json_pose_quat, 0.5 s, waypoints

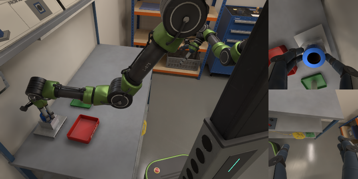R 652 -160 124, 42 44 -79, 89 -38 26, 126, tips 0 -75 146, 12 74 147, -12 74 147. L 279 772 99, -1 -1 -100, 80 60 -1, 54, tips 0 38 145, 12 -33 147, -12 -34 147. Base. Camera -391 482 796, 73 -19 -66, -24 -97 2
{"right": {"position": [0.652, -0.160, 0.124], "rotation": [0.059, -0.767, -0.555, -0.316], "gripper": 0.126, "thumb": [0.000, -0.075, 0.146], "index": [0.012, 0.074, 0.147], "middle": [-0.012, 0.074, 0.147]}, "left": {"position": [0.279, 0.772, 0.099], "rotation": [0.002, -0.448, -0.894, 0.007], "gripper": 0.054, "thumb": [0.000, 0.038, 0.145], "index": [0.012, -0.033, 0.147], "middle": [-0.012, -0.034, 0.147]}, "base": [0.000, 0.000, 0.000]}

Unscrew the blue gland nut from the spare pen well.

{"right": {"position": [0.652, -0.160, 0.125], "rotation": [0.059, -0.767, -0.555, -0.317]}, "left": {"position": [0.280, 0.774, 0.100], "rotation": [-0.001, -0.884, -0.468, 0.002], "gripper": 0.056, "index": [0.012, -0.036, 0.147], "middle": [-0.012, -0.037, 0.147]}}
